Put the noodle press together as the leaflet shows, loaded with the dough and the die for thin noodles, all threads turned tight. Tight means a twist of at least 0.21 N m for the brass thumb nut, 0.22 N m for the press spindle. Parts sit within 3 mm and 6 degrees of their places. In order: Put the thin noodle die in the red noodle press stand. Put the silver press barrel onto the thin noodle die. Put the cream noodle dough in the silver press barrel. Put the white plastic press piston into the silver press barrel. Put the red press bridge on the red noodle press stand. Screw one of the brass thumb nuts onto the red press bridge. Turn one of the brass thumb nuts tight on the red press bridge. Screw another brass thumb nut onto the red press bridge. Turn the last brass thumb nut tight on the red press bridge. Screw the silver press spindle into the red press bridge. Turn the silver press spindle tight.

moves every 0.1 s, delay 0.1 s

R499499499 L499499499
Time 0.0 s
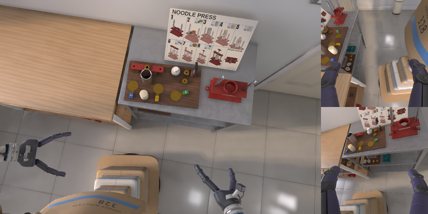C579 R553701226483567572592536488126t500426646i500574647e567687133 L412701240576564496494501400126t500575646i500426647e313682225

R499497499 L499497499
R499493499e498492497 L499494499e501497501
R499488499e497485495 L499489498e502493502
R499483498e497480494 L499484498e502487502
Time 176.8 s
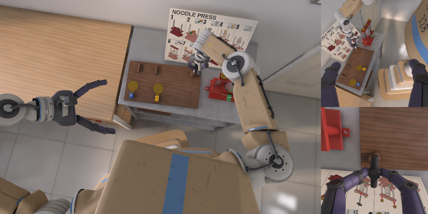C579 R549758349500600500401500511015t500484645i500515646e567656306 L464649275575564517521501402126t500575646i500426647e372628231

hold
hold
hold
R501496497e495505498 L501497499
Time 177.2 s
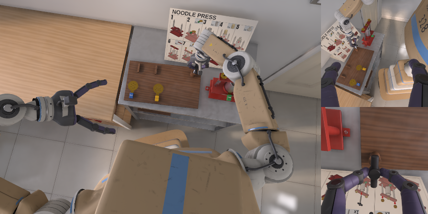C579 R549758349500600500401500511015t500484645i500515646e567656306 L464649275575564517521501402126t500575646i500426647e372628231

R501490497e494502497 L501491498e500491500
R502483497e493495497 L501483498e500483500
R502476497e494486497 L501476498e501477500
R501470497e496480499 L501471499e501473501
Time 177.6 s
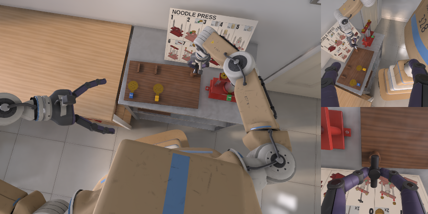C579 R549754349500600500401500511015t500484645i500515646e567654305 L464645275575564517521501402126t500575646i500426647e372621231

R501469497e497479499 L501471499e501473501
R501473497e495481499 L501474499e501476501
R501477497e493483498 L501477498e501479501
R501477497e492483498 L501478498e501479501
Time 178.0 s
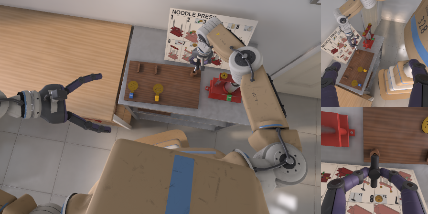C579 R549743349500600500401500511015t500484645i500515646e567645305 L464634275575564517521501402126t500575646i500426647e372611230

R501476497e492482498 L500477499e501478501
R501478496e489483497 L500479499e500479501
R501484496e484488496 L501485498e500483501
Re486497497
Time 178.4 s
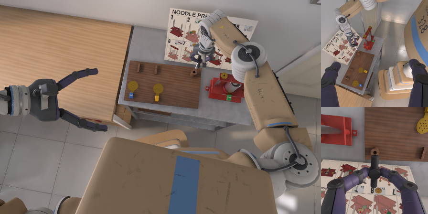C579 R549734349500600500401500511015t500484645i500515646e564638304 L463625275575564517521501402126t500575646i500426647e372602230

hold
R501498497
hold
hold
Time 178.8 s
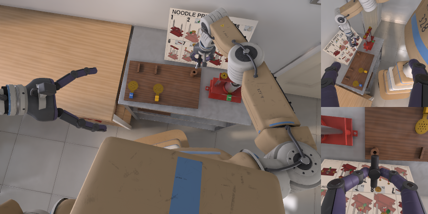C579 R549734349500600500401500511015t500484645i500515646e563639303 L463625275575564517521501402126t500575646i500426647e372602230

R508484492500496500500
R515471489500492500500
R521460488500489501500
R523457485500487501500e545473503
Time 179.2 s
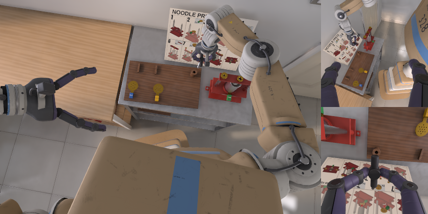C579 R552727347500600500400500504015t500484645i500515646e580634305 L463625275575564517521501402126t500575646i500426647e372602230

R523453485500486500500e540463500
R524452484499486500500e534458498
R525454484498486500500e529458494
R528456482499486500500e530458490
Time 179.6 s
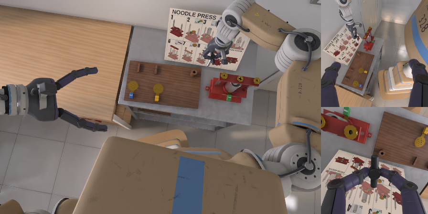C579 R562708342500600501401500485015t500484645i500515646e597618304 L464625275575564517521501402126t500575646i500426647e372602230

R534464479499486500500e532462485
R539474476499486500500e533469481
R544489473498486500500e534481478
R545499473499486500500
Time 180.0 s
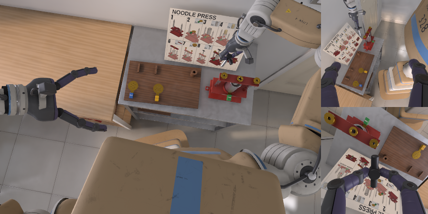C579 R576696334500600501406500465015t500484645i500515646e612605296 L464625275575564517521501402126t500575646i500426647e372602230

R542508475499488500500
R537511478499492500500
R525509484
R512503491500499499500
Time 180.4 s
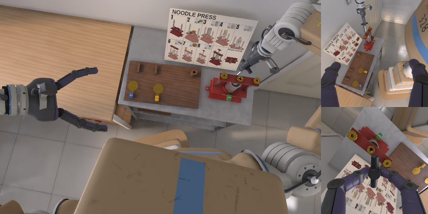C579 R593700325499600500412499452015t500484645i500515646e624608286 L464625275575564517521501402126t500575646i500426647e372602230

R502499497
hold
hold
hold
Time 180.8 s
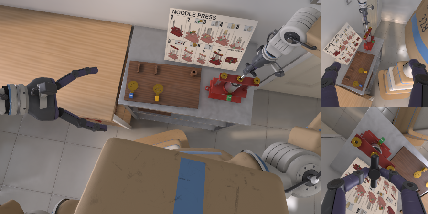C579 R595701324500600500412500452015t500484645i500515646e624608286 L464625275575564517521501402126t500575646i500426647e372602230

hold
R499498499
R498498499
hold
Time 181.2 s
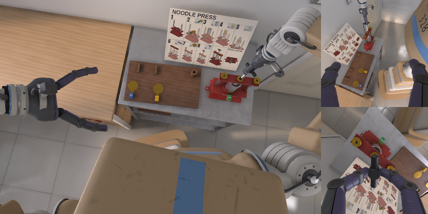C579 R594701324500600500412500452015t500484645i500515646e624608286 L464625275575564517521501402126t500575646i500426647e372602230

hold
hold
R500502498
R501505499501500501500
R501507499
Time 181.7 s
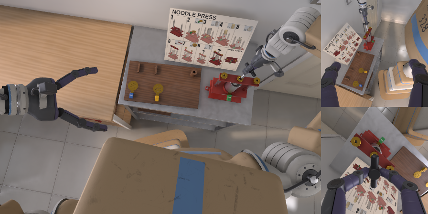C579 R594702324500600500412500452015t500484645i500515646e624609286 L464625275575564517521501402126t500575646i500426647e372602230

R500508499
R500508498
R499507499
hold
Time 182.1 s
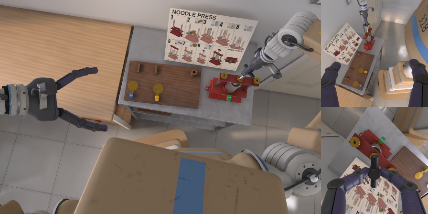C579 R595705324499600500412500452015t500484645i500515646e624610286 L464625275575564517521501402126t500575646i500426647e372602230

R499500498
R500499498
hold
R500499498500504500500
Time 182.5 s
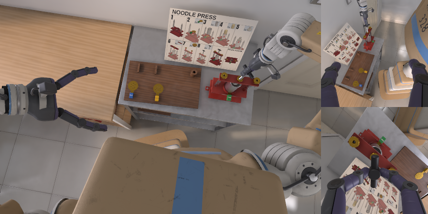C579 R594706324499600501412500452015t500484645i500515646e624611286 L464625275575564517521501402126t500575646i500426647e372602230

R500499498500524500500
R501499498500546500500
R501499497500558500500
R501499497500561500500
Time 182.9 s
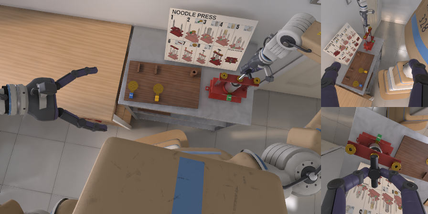C579 R594706324499600501400499503015t500484645i500516646e624612286 L464625275575564517521501402126t500575646i500426647e372602230

R501499496500563500500
R501499496500562500500e499501501
R501498496499562500500
R500498495499562500500
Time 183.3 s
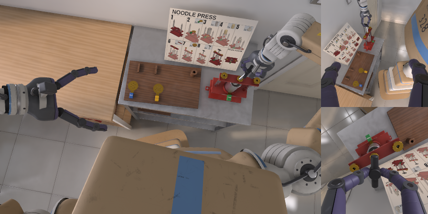C579 R594707324500600501439499579015t500484645i500516646e625613286 L464625275575564517521501402126t500575646i500426647e372602230

R500499495499561500500
R500499495500557500500
R500498495500537500500
R500498495499515500500
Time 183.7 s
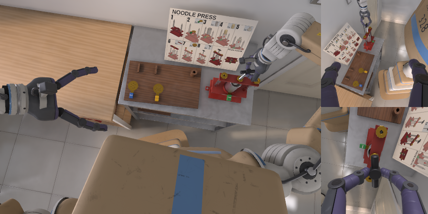C579 R594707324500600501508499600015t500485645i500517646e625615285 L464625275575564517521501402126t500575646i500426647e372602230

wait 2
Rt500518492i500470485
Rt500506498i500489497
Rt500499500i500501500
Rt500497500i500502500
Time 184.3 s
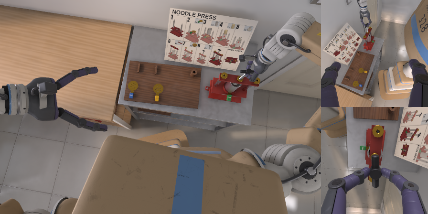C579 R594706324500600500511500599018t500485645i500519647e625615285 L464625275575564517521501402126t500575646i500426647e372602230

Rt500494500i500503500
Rt500490501i500506499
Ri500506499
Rt500494501i500505499
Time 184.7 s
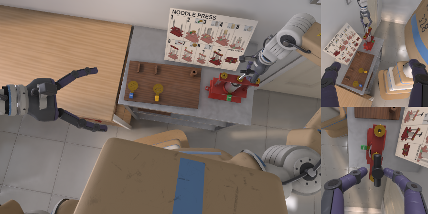C579 R595707323500600500511500599034t500476646i500526646e625615285 L464625275575564517521501402126t500575646i500426647e372602230

Ri500502500
hold
R501498498t500497500i500502500
R508497494t500497500
R515496488t500495500i500504500
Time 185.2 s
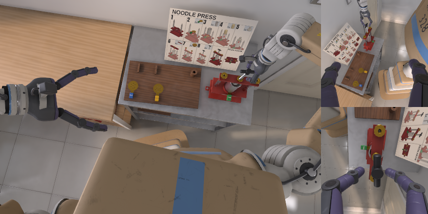C579 R595707323500600500510500599041t500472646i500529646e626615284 L464625275575564517521501402126t500575646i500426647e372602230

R514496481
R509497475t500495500i500504500
R500499472i500502500
R491500472t500495500i500502500
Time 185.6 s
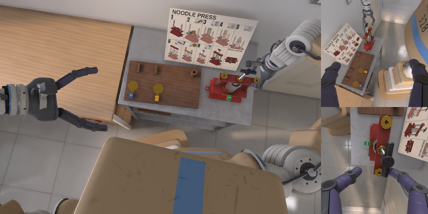C579 R600706316500600500511500599054t500466646i500537647e632615277 L464625275575564517521501402126t500575646i500426647e372602230

R483499477t500497500e500498501
R477499485t500495500i500501500e494496507
R475499495500496501500t500497500
R478499504500492501500t500497500i500501500
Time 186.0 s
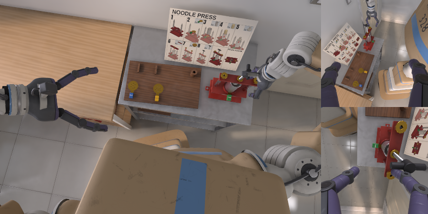C579 R593706308501600500510500599062t500461646i500540647e630615279 L464625275575564517521501402126t500575646i500426647e372602230

R484499513500490501500
R491499520500490500500
R501499523500490500500
R510499522500490500500i500504500
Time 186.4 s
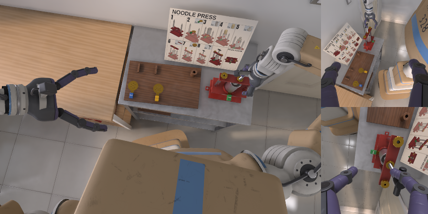C579 R588706314500600500497500600061t500459646i500537646e626615285 L464625275575564517521501402126t500575646i500426647e372602230

R519500517500491500500i500505500
R525500510500491500500
R528500501500491500500i500505500
R528499492501490500500i500504500
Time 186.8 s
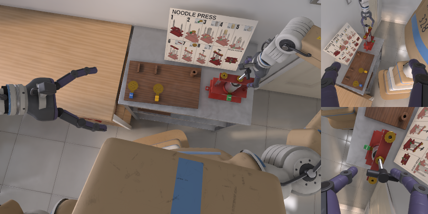C579 R596707321499600499483500599065t500459646i500541646e628615282 L464625275575564517521501402126t500575646i500426647e372602230

R523499484501490499500
R516499478500491499500i500498500
R505500475500491499500i500495500
R496500476500491500500i500493500
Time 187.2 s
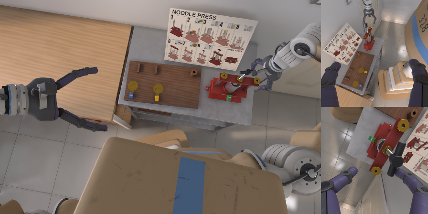C579 R604707315500600500470500595071t500459646i500547646e633615275 L464625275575564517521501402126t500575646i500426647e372602230

R487499480499490500500i500491500
R482499487499491500500i500491500
R477499497500490500500
R477499506500490500500i500497501
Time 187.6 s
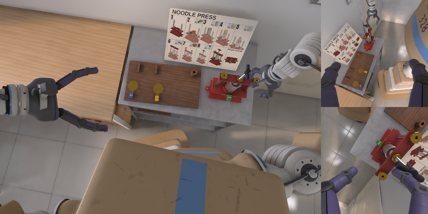C579 R599707308500600500457500590062t500459646i500538646e633616275 L464625275575564517521501402126t500575646i500426647e372602230

R482499515500490500500e485495521
R489499521500490500500i500502501
R499499524500490500500i500505501
R508499524500491500500i500507500
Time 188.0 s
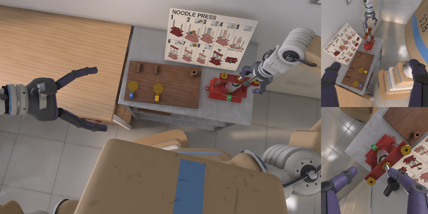C579 R593707315500600500445500583057t500459646i500533647e627614283 L464625275575564517521501402126t500575646i500426647e372602230

R517499520500491500500i500508500
R523500515501491500500i500508500
R527500505501491500500i500506500
R526500496500491500500i500502500
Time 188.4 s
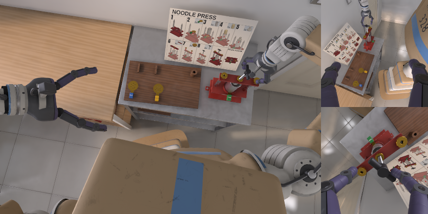C579 R600708323499600500434500575067t500459646i500543647e628614282 L464625275575564517521501402126t500575646i500426647e372602230

R522499487500491499500i500499500
R517499481500490499500i500496500
R507499477500490499500i500493500
R498499476500490500500i500491500
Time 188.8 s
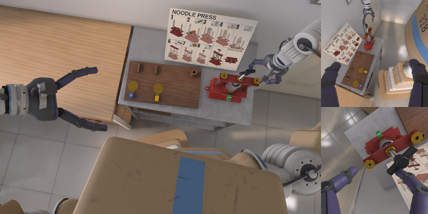C579 R608708319500600500424500565072t500459646i500548647e633615276 L464625275575564517521501402126t500575646i500426647e372602230

R488499479500490500500i500491500
R483499485500491500500i500494500
R486499492500494500500
R493499497
